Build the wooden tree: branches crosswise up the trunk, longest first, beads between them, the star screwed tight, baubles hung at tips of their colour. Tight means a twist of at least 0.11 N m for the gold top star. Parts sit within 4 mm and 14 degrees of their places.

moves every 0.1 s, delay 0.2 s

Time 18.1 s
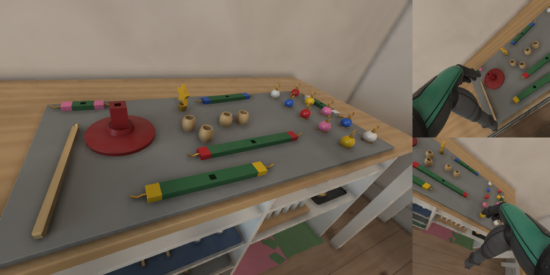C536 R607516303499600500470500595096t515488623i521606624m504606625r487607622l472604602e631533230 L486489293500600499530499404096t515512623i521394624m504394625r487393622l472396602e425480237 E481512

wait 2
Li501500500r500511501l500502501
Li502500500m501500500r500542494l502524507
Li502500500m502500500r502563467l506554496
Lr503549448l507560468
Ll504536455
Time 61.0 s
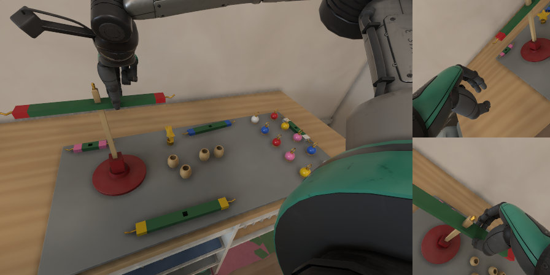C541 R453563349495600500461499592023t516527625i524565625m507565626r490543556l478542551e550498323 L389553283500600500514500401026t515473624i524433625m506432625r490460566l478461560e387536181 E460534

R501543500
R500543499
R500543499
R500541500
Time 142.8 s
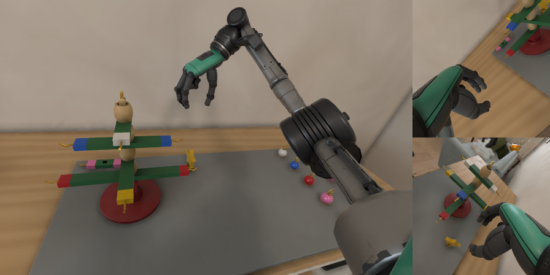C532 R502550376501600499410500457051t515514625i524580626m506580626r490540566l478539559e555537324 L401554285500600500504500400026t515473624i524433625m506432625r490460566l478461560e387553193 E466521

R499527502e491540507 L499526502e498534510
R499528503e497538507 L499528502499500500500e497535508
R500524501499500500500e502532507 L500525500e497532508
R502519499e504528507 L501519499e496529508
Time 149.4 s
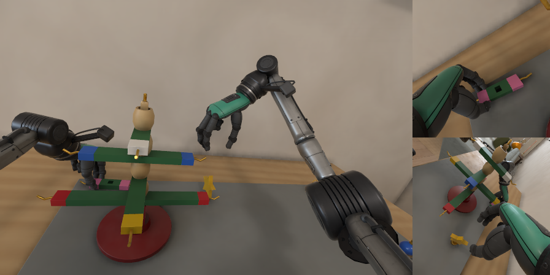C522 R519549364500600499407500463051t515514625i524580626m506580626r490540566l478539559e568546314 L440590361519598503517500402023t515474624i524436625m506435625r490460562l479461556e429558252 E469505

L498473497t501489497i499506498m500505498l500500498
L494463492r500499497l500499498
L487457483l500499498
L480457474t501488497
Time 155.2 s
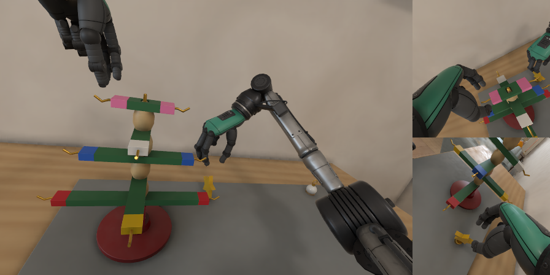C522 R518562364501600499407501464033t515522624i524570625m506570625r490540566l479539560e575550312 L463511327520598506523501403042t515481624i524425625m506424625r490459561l478460554e421516245 E469505

R500507500t500499500i499500500m500499500r500500499l500500499 L500489500r500501503
Rt500503500i500498500m500498500
Rt500499501i501501501m500501501r500500501l500500501 Lr500499501
Rm500501500r500500501 L500500499r500499501
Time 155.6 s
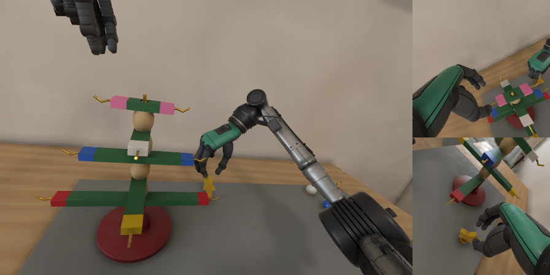C522 R518569364501600499407500464026t515526624i523567625m506567625r490540565l479539559e577554311 L462502327520598506523501403042t515482624i524425625m506424625r491461564l479461559e425511245 E469505

Lr499499501
hold
R500502500 Lr500500501
R500506500
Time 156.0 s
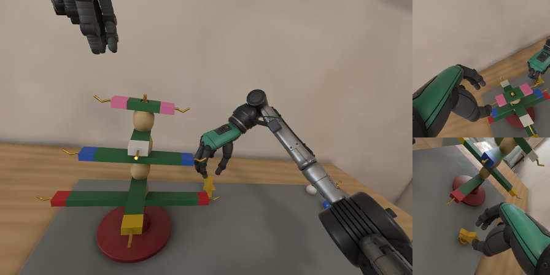C522 R518569364501600499407500464028t515525625i524568626m506568625r490540566l479539559e577554311 L462502327520598506523501403042t515482624i524425625m506424625r490460565l479461560e425511245 E469505

R500513500
R500521500
R500522500t500506500i500494500m500496501
R501517499
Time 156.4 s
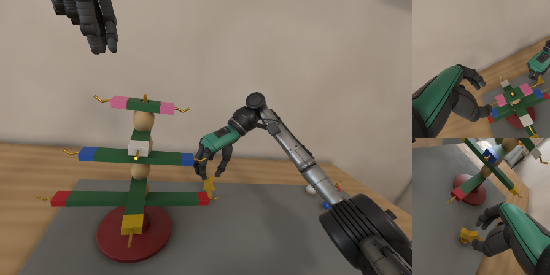C522 R518572364501600499407500463028t515525625i524568626m506568625r490540566l479539560e578555311 L462502327520598506523501403042t515482624i524425625m506424625r490460566l479461560e425511245 E469505

R501510499t500506500i500493500m500495500
Rt500505499i500493499m500494499
R500500500t500505500i500493500m500494500
Rt500505500i500494500m500495500
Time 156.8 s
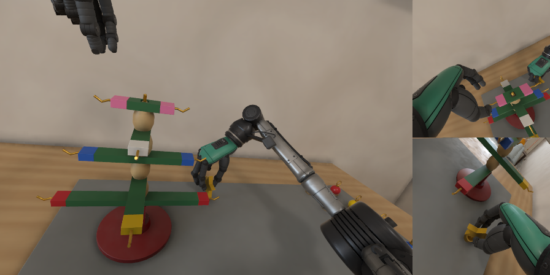C522 R518580364501600499407500463017t515531625i524562626m506564626r490540566l479539560e579558309 L462502327520598506523501403042t515482624i524425625m506424625r490460566l479461560e425511244 E469505

Rt500499500i499500500m500495500
Rt500504499i499497499m500498499
Rt501510497i499495498m500497498r500500498l500500498
Rt501515495i499492497m500496497r500500497l501500497
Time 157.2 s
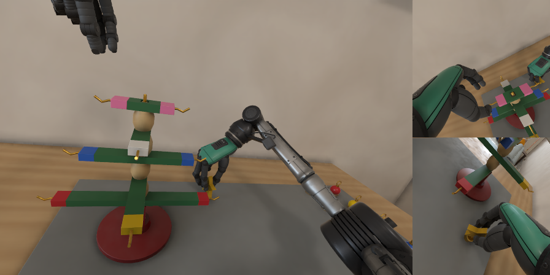C522 R518580364501600500407500463010t515533625i524557626m506558626r490540566l479539560e579558309 L462502327520598506523501403042t515482624i524425625m506424625r490460566l479461560e425511245 E469505

Rm500495497r500500497
Rt502514495i498492497m499494497r500500497l501501497
Rr500500497
Rt502513496r500500497l500500498
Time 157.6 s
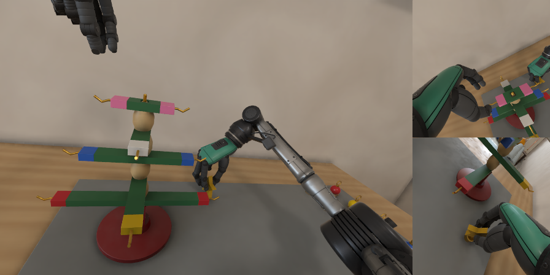C522 R518580364501600499407500463007t515535624i524556626m507558625r490540563l479539557e579558309 L462502327520598506523501403042t515482624i524425625m506424625r490460566l479461560e425511244 E469505

Rr500500497l500500498
hold
Rr500501498l500501498
hold
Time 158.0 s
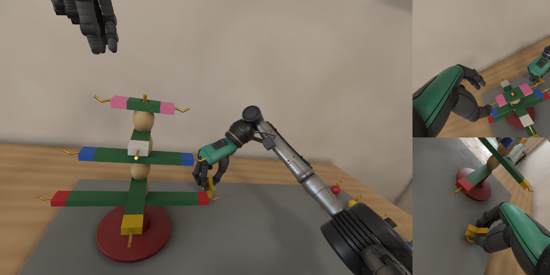C522 R518580364501600499407500463007t515535624i524556626m506558625r490540559l479540554e579558309 L462502327520598506523501403042t515482624i524425625m506424625r490460566l479461560e425511244 E469505

hold
R500493500r499501499l500501499
R500486500
R500478499
R500473499t502514496r500501499
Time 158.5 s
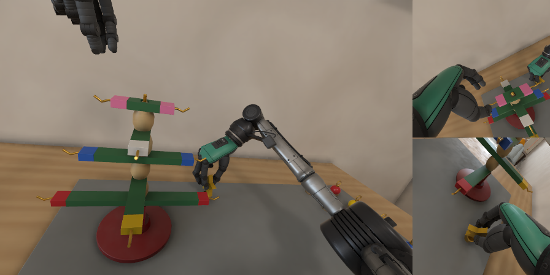C522 R518578364501600499407500464007t515535624i524556626m506558625r490541557l478541552e579558309 L462502327520598506523501403042t515482624i524425625m506424625r490460566l479461560e425511244 E469505

R500477500
R500485500
R500493500
R500497500
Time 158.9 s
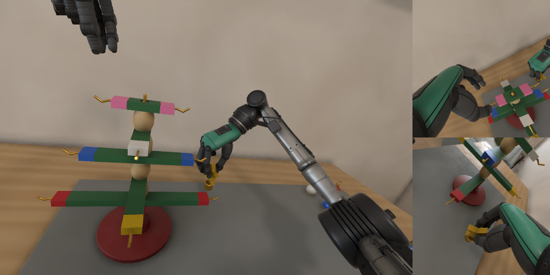C522 R518569364500600499407500464007t515535624i524556626m506558625r490542556l478541551e577554311 L462502327520598506523501403042t515482624i524425625m506424625r490460566l479461560e425511245 E469505

hold
hold
R500497499500500501500 L500497499
R500492499e499494499 L501492498e503495500
R501485499e496488497 L502485497e506490500
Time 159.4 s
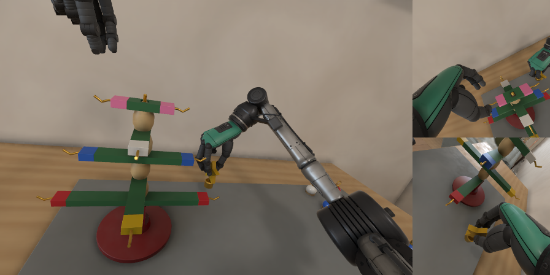C522 R518568364500600499407500463007t515535624i524556626m506558625r490542556l478541551e576553311 L462502327520598506523501403042t515482624i524425625m506424625r490460566l479461560e425511244 E469505

R501478499501500500500e493481495 L502479497501500501500e508485498
R501476498e492478494 L501477497e509482498
R500473499e491475495 L501473498e512478497
R500476499500500500500e492476495 L500477500e511479497
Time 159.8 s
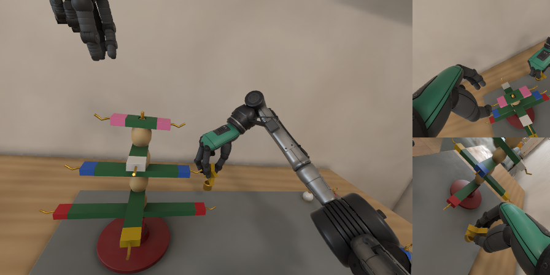C520 R516568367500600500407500463007t515535624i524556626m506558625r490542556l478541551e572556314 L460502329520598507523502403042t515482624i524425625m506424625r490460566l479461560e426514247 E469505

R500478500e493476494 L500479500e509480497
R500479500e494474494 L500479500e508479496
R499480499e494474494 L500480499e507480496
R500480500501500500500e494474494 L500480499e507480496
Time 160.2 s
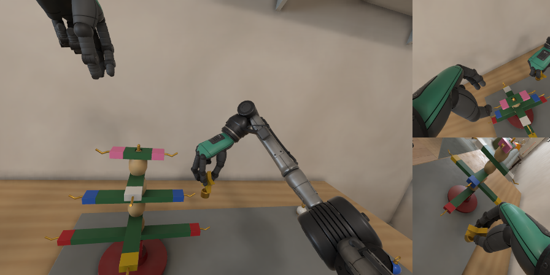C517 R512570373499600500407499462007t515535624i524556626m506558625r490542556l478541551e565558318 L456504334520598507524502403042t515482624i524425625m506424625r490460566l479461560e427517251 E469505

R500479500e494473494 L500480500e508478495
R500478500e494472494 L500479501e508477495
R500479500e493472494 L500479500e509478496
R500478500e493470495 L500478500e510477496
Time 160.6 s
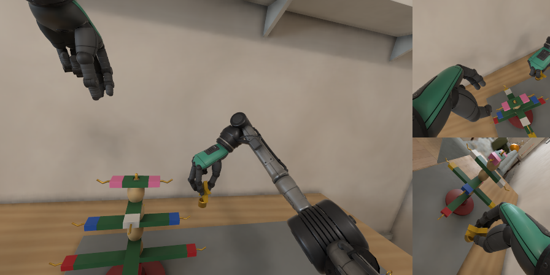C514 R508574378499600500408499462007t515535624i524556626m506558625r490542556l478541551e559559321 L452508339520598507525502403042t515482624i524425625m506424625r490460566l479461560e428520254 E469505

R499478499e493470495 L499479500e509477496
R500478500e493470495 L499479501e509477496
R499479500e492470495 L500479501e509477496
R500479500500500500500e492469495 L500480501e509476496
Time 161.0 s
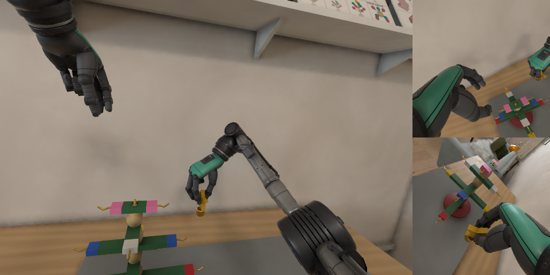C512 R504577383499600500408499461007t515535624i524556626m506558625r490542556l478541551e552558324 L449510344520598507525502403042t515482624i524425625m506424625r490460566l479461560e429522257 E469505

R500479500e491468495 L499479500e509476496
R500480500500500499500e491467495 L499481500e509478497
R499483500e492469495 L499484501499500499500e508481498
R499488500e493475495 L499489501e506486499
